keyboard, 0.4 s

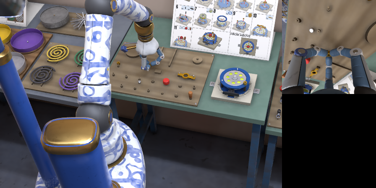R -97 1278 1408, 1 100 2, 35 -2 94, 8, tips 0 -12 131, 10 5 132, -11 6 132. Base. Camera 1317, -7 71 70, 99 10 0

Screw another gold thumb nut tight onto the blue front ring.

> d100 r20 s19 k1 q39 l1 x8
